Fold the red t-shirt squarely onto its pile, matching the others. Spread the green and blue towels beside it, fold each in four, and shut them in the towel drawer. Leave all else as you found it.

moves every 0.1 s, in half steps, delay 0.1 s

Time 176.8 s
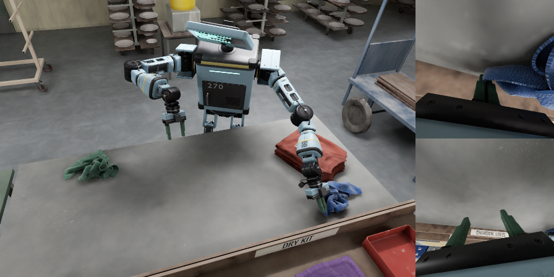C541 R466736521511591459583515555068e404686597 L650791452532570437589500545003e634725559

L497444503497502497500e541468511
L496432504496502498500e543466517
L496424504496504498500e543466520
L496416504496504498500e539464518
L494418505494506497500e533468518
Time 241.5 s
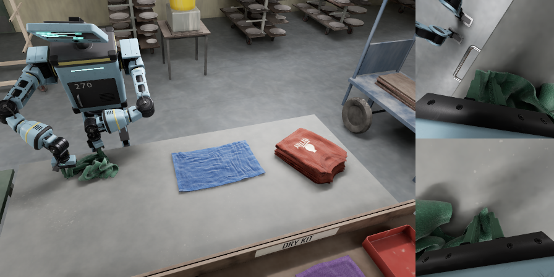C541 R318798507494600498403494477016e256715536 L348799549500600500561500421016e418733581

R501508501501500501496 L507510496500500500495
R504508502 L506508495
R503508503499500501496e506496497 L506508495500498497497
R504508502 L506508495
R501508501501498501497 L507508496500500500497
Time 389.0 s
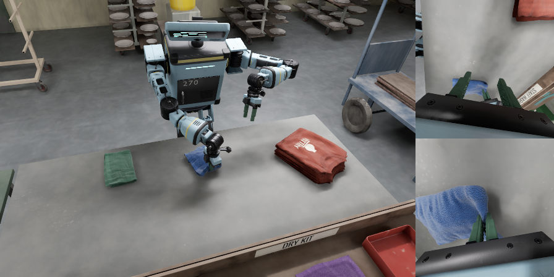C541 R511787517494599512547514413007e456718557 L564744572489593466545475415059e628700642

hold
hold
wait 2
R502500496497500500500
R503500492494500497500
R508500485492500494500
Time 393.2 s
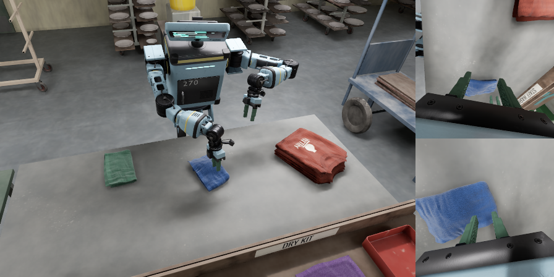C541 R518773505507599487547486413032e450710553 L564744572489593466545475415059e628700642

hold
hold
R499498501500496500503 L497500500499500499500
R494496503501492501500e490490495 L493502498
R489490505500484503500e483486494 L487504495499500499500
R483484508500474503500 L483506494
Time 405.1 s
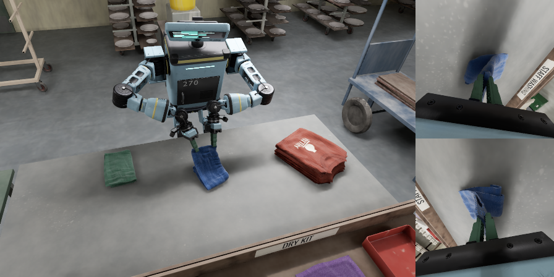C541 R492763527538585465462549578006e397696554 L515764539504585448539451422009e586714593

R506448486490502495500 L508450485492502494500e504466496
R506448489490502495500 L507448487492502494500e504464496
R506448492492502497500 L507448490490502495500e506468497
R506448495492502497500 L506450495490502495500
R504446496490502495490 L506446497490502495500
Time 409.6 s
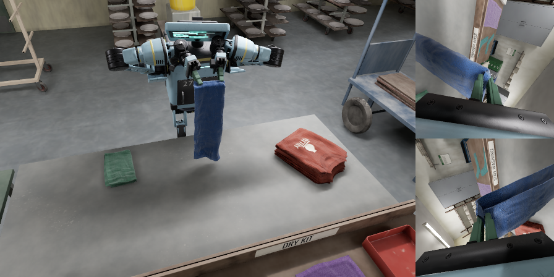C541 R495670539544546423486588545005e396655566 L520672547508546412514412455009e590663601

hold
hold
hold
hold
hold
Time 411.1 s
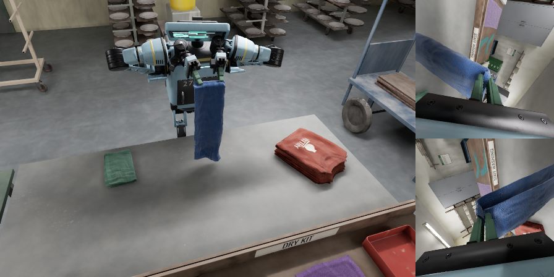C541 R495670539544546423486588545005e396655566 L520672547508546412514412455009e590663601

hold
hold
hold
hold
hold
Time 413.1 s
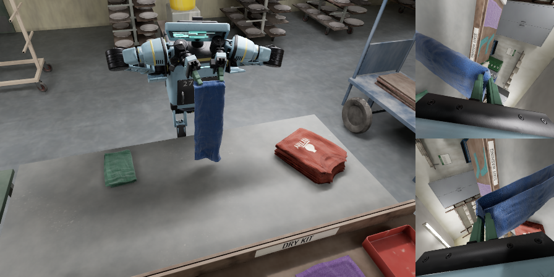C541 R495670539544546423486588545005e396655566 L520672547508546412514412455009e590663601

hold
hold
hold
B494500500
B480500500
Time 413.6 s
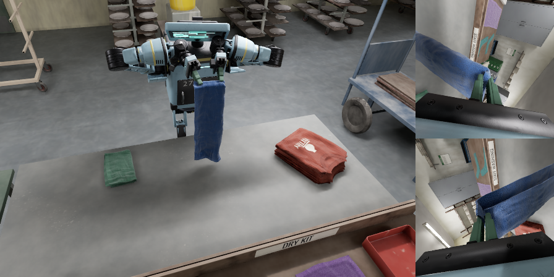C541 R495671539544546423486588545005e395655567 L520672547508547412514412455009e590663602

B465500500
B455500500
B453500500
B460500500
B475500500
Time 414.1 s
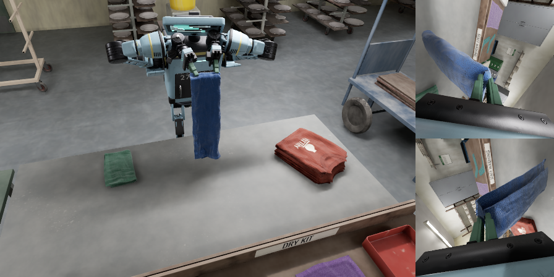C541 R488670562545545423486589544005e390655588 L513671570508546411514412456009e584663623

B491500500
hold
hold
hold
hold
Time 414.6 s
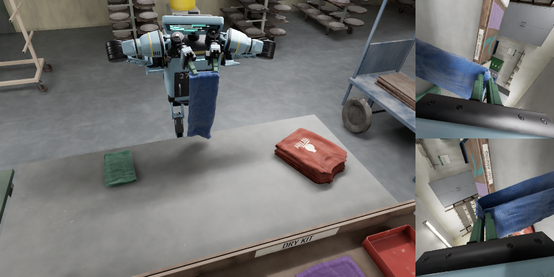C541 R489671562544546423486588545005e389655590 L513672570508547412514412455009e584663625

hold
hold
hold
hold
hold
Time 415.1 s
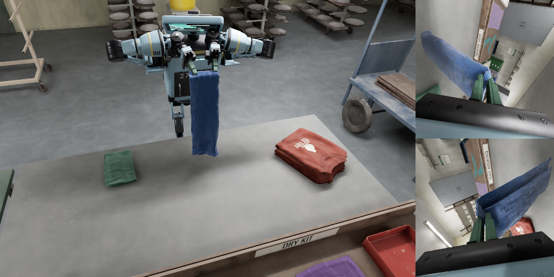C541 R488670562544546423486588545005e389655590 L513672571508546412514412455009e584663625

hold
R500500500
hold
hold
hold
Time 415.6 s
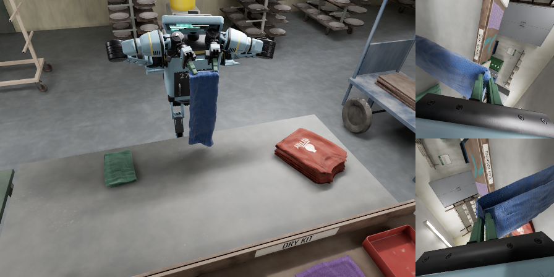C541 R488670563544546423486588545005e389655590 L513672571508546412514412455009e584663625

hold
hold
hold
hold
hold
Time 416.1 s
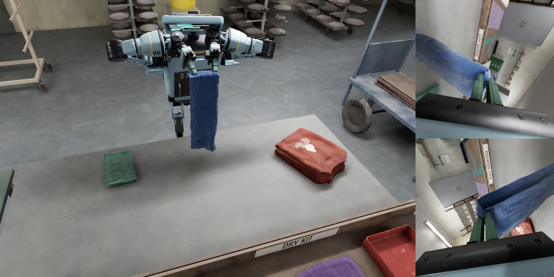C541 R488670563544546423486588545005e389655590 L513672571508546412514412455009e584663625

hold
hold
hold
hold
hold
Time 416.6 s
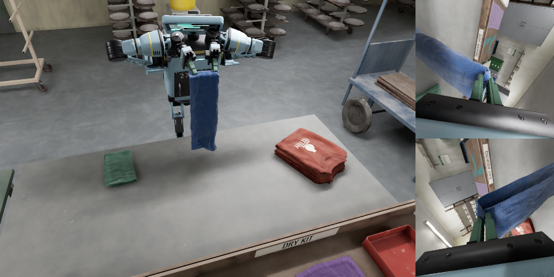C541 R488670563544546423486588545005e389655590 L513672571508546412514412455009e584663625

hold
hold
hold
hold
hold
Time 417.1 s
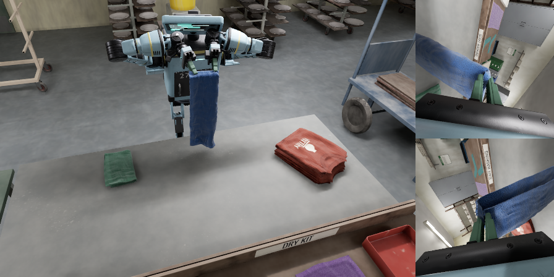C541 R488670563544546423486588545005e389655590 L513672571508546412514412455009e584663625

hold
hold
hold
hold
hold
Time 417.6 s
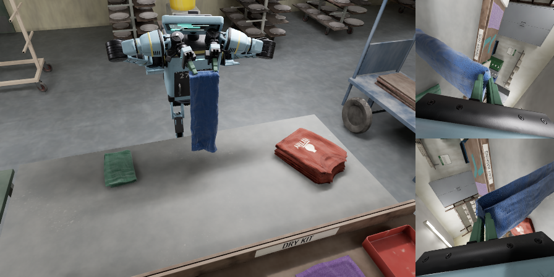C541 R488670563544546423486588545005e389655590 L513672571508546412514412455009e584663625

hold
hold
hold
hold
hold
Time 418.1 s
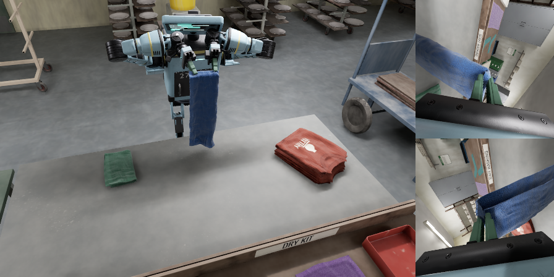C541 R488670563544546423486588545005e389655590 L513672571508546412514412455009e584663625

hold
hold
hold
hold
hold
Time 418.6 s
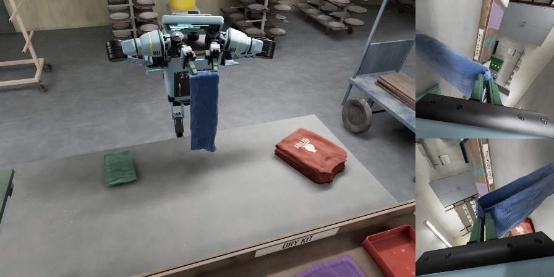C541 R488670563544546423486588545005e389655590 L513672571508546412514412455009e584663625

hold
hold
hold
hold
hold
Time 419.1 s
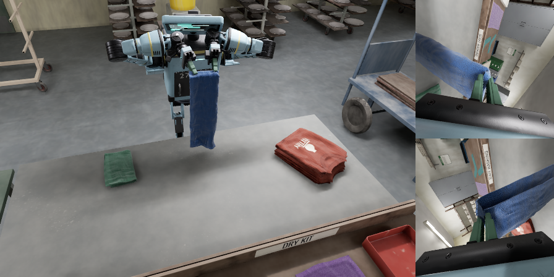C541 R488670563544546423486588545005e389655590 L513672571508546412514412455009e584663625

R498502504 L498502504
R497506508500500500500 L497506508
R494510517 L494512517501500501500
R492518524503500500500 L494518522e500490506
R492526524504500502500 L494528522504500502500e500480511
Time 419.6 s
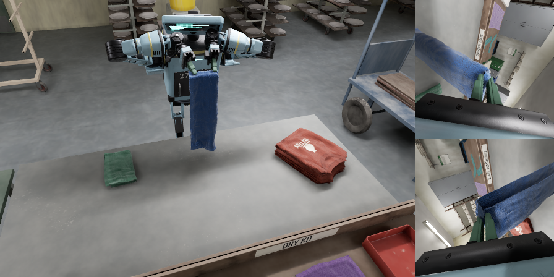C541 R487673566544547424485588545005e388655590 L512674574508547412515412455009e584663626

R494534517504500502500 L495534515e497490506
R500536497 L501536499504500502500
R506528478 L508528479
R511526468 L512528466
R512522464500500500500 L512522464
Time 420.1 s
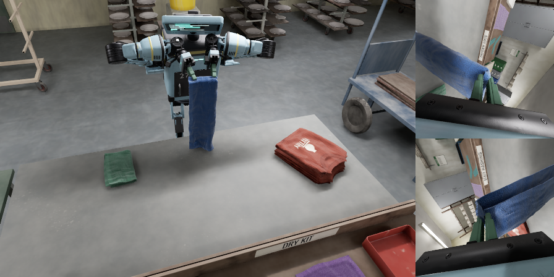C541 R488681564544549425485587547005e389659588 L513683572507549413516414452009e585665626

R511516462 L512516464
R511514462500500500500 L513514461501498499500
R513510461501500501500 L514510459
R513510458e507506493 L514510459503500500500
R513510458 L514508459
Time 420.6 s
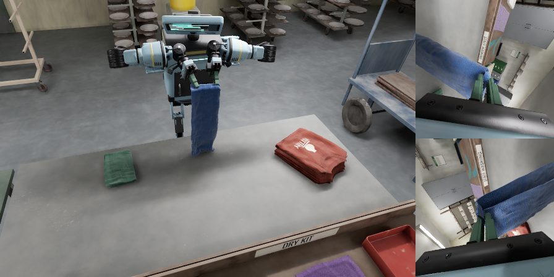C541 R492685552544550425484586548005e391663585 L516686560508550414516414451009e587669625

R513508461501500499500 L513508461501500501500e503520494
R513510461503500500500 L514510462e502522493
R513510461 L513510461501500501500e504518496
R513512461501500501500 L513512461
R511516462 L514516462503500500500
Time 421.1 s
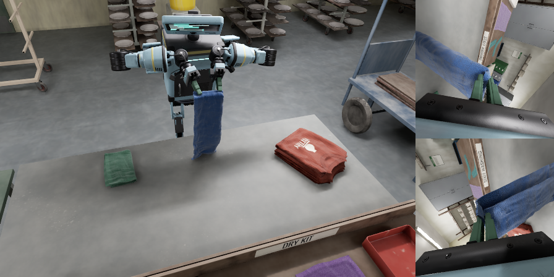C541 R495688542544552427483585550005e394666582 L520689550508552415517415450009e587674623

R511520465503500500500 L512520464503500500500
R510526466 L512524466504500502500
R509528469503500500500 L511528468
R509530469504500502500 L511528471503500500500
R509530472504500502500 L509530472504500502500
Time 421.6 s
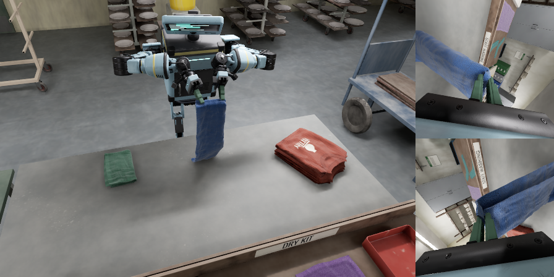C541 R498695533544554428483583553005e398670580 L523696541507555417517417447009e587679622

R508532473e513510493 L509530472
R508532473503500500500 L511534473503500500500
R508532473504502502500 L509534475503500500500
R508532473504502502500 L509532472504500502500
R509534472504500502500 L509532472
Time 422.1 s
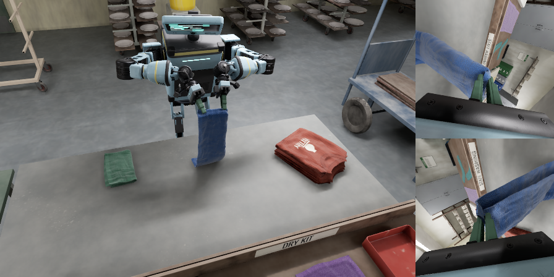C541 R501705524543557430482581556005e401674577 L525706532506558419518419444009e586684620

R509532472 L509532472503500500500
R508534473501500501500 L509534475
R506534475503500500500 L509534475501500501500
R506534475504500502500 L509532475503500503500e493510496
R508532473 L509532475
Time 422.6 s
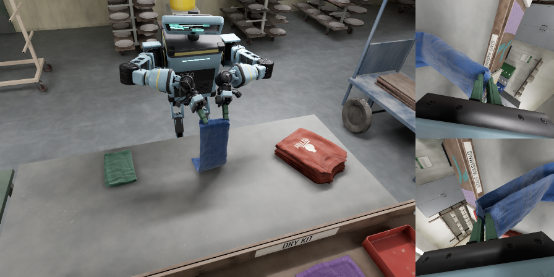C541 R503713518543559431481580557005e405679576 L527714526505560420519421442009e584689618

R508534476503500500500 L509532475503500500500
R508538476504500502500 L509538475
R506536475 L508536476503500500500
R506536478503500500500 L508536476
R505536479504502502500 L508536479503498500500
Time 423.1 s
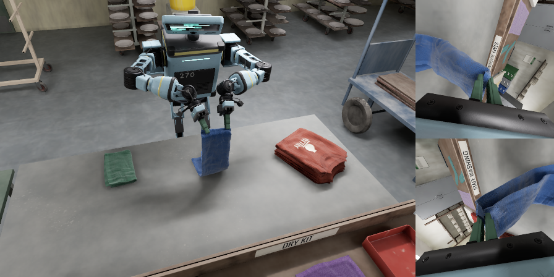C541 R505724510542561433481578559005e410685574 L530725518505562421519422440009e582694617

R506532480 L506532480503498500500
R506528483501500501500e517504498 L506526483501500501500
R503520489e510502499 L506520489501500501500
R503510494 L504510493
R500504497503500500500 L500504497
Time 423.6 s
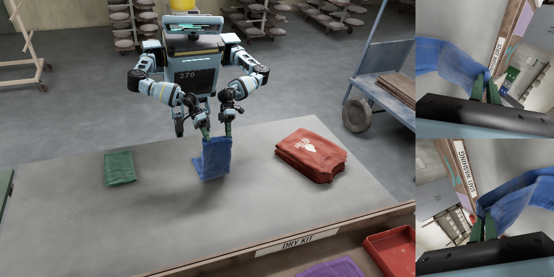C541 R507729507542562434480577560005e413687573 L531731515505563422520423439009e580697616

hold
R499500501
hold
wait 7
R500506497 L501506499
R502512496 L502512496
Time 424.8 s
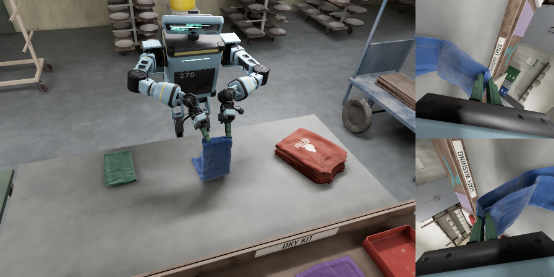C541 R506729507542563434480577561005e413687573 L531731515505563422520423439009e579697615

R503524492 L503524492
R503534489 L505534487
R505544487500500500500 L506544486499500499500
R503548486 L506548486
R505550487497500500500 L505550487497500500500
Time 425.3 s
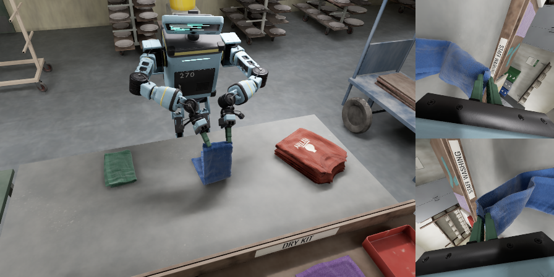C541 R507738504542562434480577561005e416694573 L532740512506562422520423439009e577703615

R503550489 L505548487497500500500e492522497
R502552490 L503552489e490520498
R503550492499500499500 L503550492499500499500
R503552494 L503552494
R500554497e511528503 L502554496499500499500
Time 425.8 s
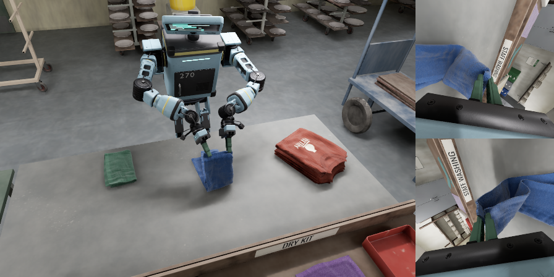C541 R508754501542561433481579559005e419703573 L533755509506561421519422441009e574710614

R499552499e511524503 L500554497
R500552500e511526503 L500552500501500501500
R500558503501500501500 L500554503
R500554503504500502500 L501554501
R500552503 L500552500501500501500
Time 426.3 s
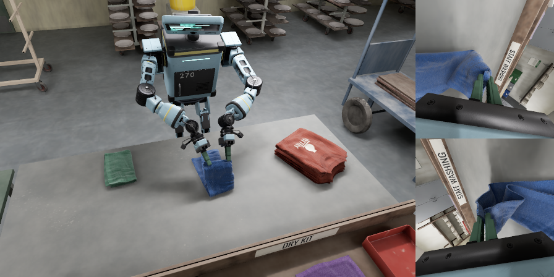C541 R508767500542561433481578559005e423711574 L533768508505561421520422441009e571718615

R498552504 L500554503503500500500
R498548504501500501500 L500546503503500500500
R498540504 L498540504
R497528503503500500500 L500528503
R499518501 L499518501
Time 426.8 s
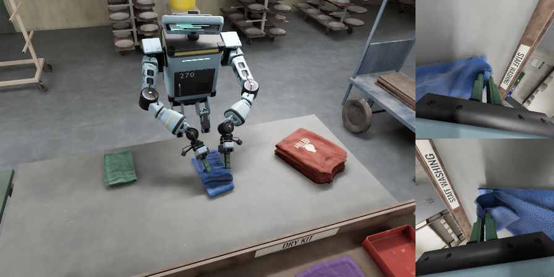C541 R508780501542562434480577560005e425718576 L533781509505563422520423439009e568724616

hold
R500504503501500501500 L501504501
hold
hold
L500500500
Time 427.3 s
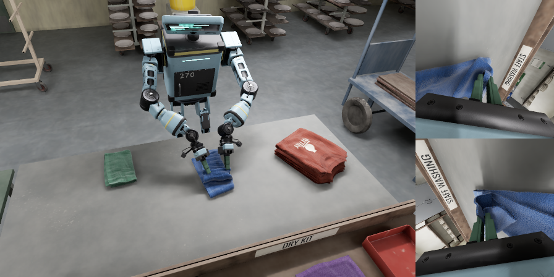C541 R508781501542563434480577561005e425718576 L533783509505563422520423439009e567725616

hold
R500500500500500500510 L500500500500500500507
R500500500500500500503
R500500500500500500507 L500498500500500500510
R499496501 L499496501
R497494506500500500522 L497494506500500500508
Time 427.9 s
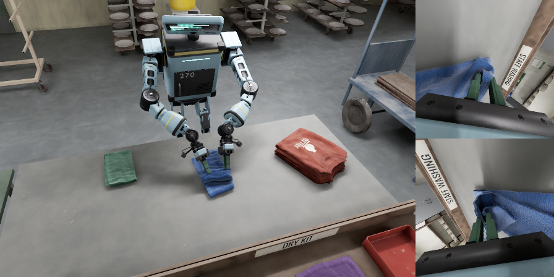C541 R508781501542563434480577561015e425718576 L533782509505563422520423439021e567725616

R497488511 L497490511
R495484515500500500503 L494484517500500500503
R492476521 L494476522e524482502
R492474524 L492474524e525482504
R492478521 L494478520
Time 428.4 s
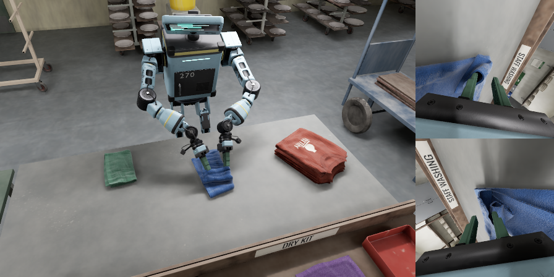C541 R507777506542563434480577561033e419715575 L531778514505562422520423439032e573722617

R495486515 L494486517
R497492506
L499496501
hold
R500500500
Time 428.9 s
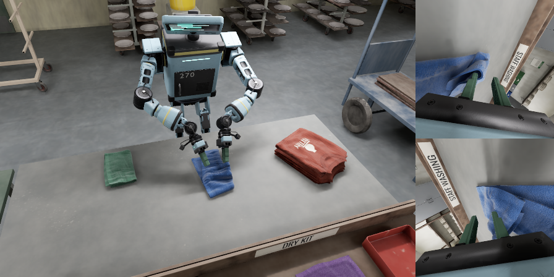C541 R506774508542563434480577561033e417715575 L531775516505563422520423439032e575721618

hold
hold
R493496504506502503500e499482496 L498498507507500502500
R484492509511502506503 L497496517514498503503
R474486513517504509500 L494492525521498505500
R465486519522504512500 L490492534528498507500
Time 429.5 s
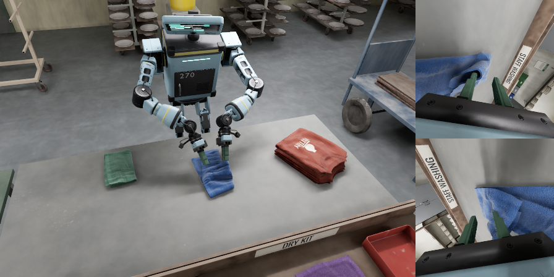C541 R503772510538569438478571567036e415709574 L530774520504570429522430432035e576719617

R464482520525504512500 L490488534529498508500
R465482522525504512503 L489488535529498508503
R473486518519504512500 L492492529524498505500
R481490512514502509500 L495494521517500503500
R490496507 L497498511
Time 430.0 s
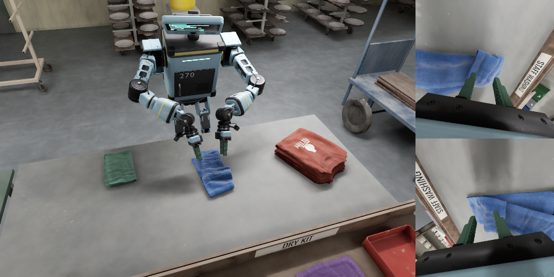C541 R494768516528583453474554580039e412701573 L527772528501585447526449418038e576714616

L500498503504500502500
hold
hold
R496498501503500500500 L499500501501504499500
R490496501 L497498503502508496500
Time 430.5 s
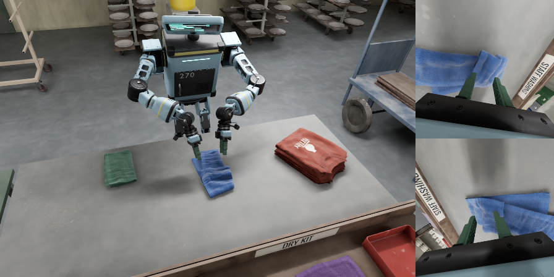C541 R494768516528584454474553581039e412701573 L527771529500586449526451417038e576713616

R483494499504500502500 L496496507504514493500
R476492501507498502500 L493494513509522492500
R469490502507498502500 L492492515512528489500
R463490502508498500500 L494492517513532488500e497478494
R463490502510498502500 L491494517513532488500
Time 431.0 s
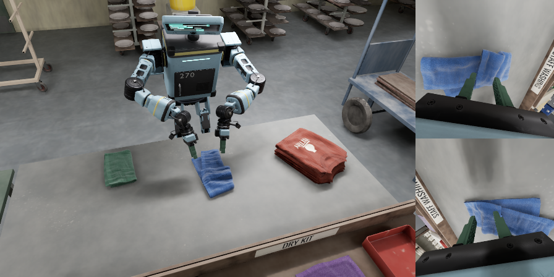C541 R485766517528588460472547584039e406699574 L526769532497590457499457410038e576710615

R465488500510498502503 L491492517513532488503
R467490503510498502500 L490496518516534488500
R467490503510498502500 L492494518515534486500
R470492503510496502500e481488504 L491494517513532488500
R470492503508496503500 L491494517513532488500
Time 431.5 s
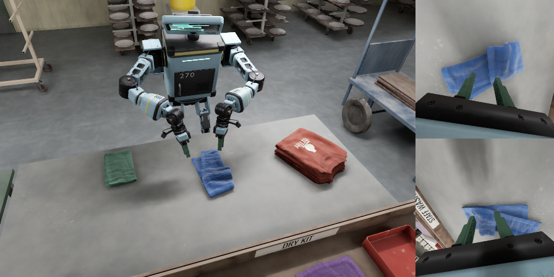C541 R478763517528591469469539587042e399697575 L523768537497595469469470410041e574706613

R470492503508498503500 L491496517515532486500
R473492503510498502500 L492494515515532486500
R474494505510498502500 L491496517513534488500
R477494505510498502500 L491498517513534488500
R480494505510498502500 L492500515513532488500
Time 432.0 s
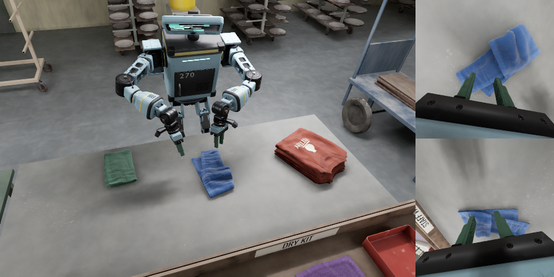C541 R470761519527594477467531589042e395696576 L521767541501598482439486422041e569704611

R481494507507498502500 L492500515510534490500
R481496507507498502500 L490500515507536493500e494490497
R483496505506498503500 L488500514504536496500e499490499
R483496505504498502500 L487500512504536499500
R483496505504498502500 L488502514504538499500
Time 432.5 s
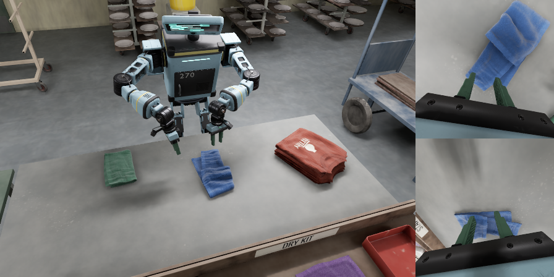C541 R465759521526595484464525590042e392695577 L518767546502599488414495449041e567703610

R484496504504498502500 L488502514504538499500
R484494504506496500500 L487500512504536499500
R484496507506498500500 L487500512503538497500
R484498507504498502500 L485500514503538497500
R486496505504498502500 L485500514504536499500
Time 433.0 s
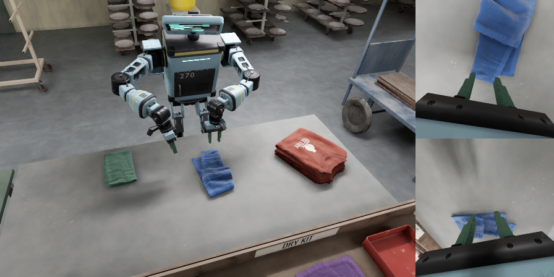C541 R461759522525596489462521590042e390695578 L515767549500600491402498479041e567703610

R487494504504498502500 L485500514504536499500
R487496504504498502500 L487502512504538499500
R489498505507498502500 L486502511504538499500e493494498
R489498505507498502500 L486500511504538499500
R490498507504496502500 L486500511503536497500
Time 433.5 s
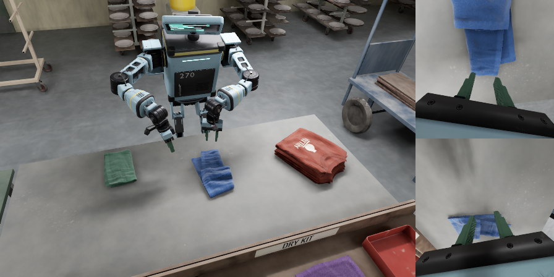C541 R458757523524597494460515590042e389695579 L510767552499600495401500516041e565702610

R490498507504498502500 L487504512503536497500
R490498507504498502500 L484502512504538499500
R493498507504498502500 L484502512504538499500
R496500507506498500500 L484502512504536499500
R497500506504498502500 L486502511503532500500
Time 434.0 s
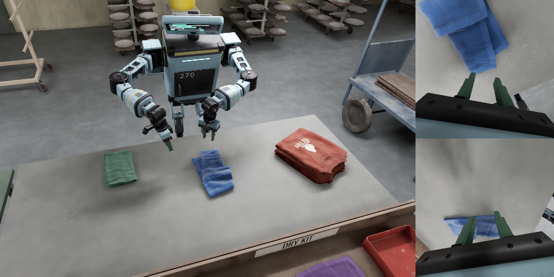C541 R455757525523597499458511590042e388695579 L506768556499600499414500552041e563703609

R497500506504498502500 L488502508501528499500
L491502505501520499500
R499500501 L494502503501512499500
R499500501
L500500500500502500500
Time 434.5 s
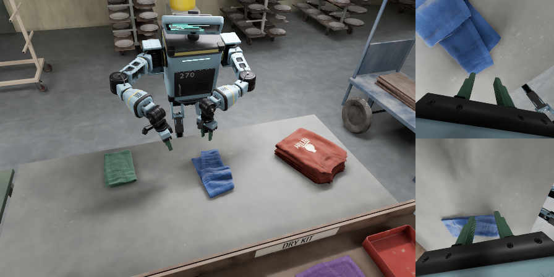C541 R455757526523597501457509590042e388695579 L504768557500600500422500563041e561704609

hold
hold
L500504500
L499508501
L499518501499498499500
L497526500e492504500
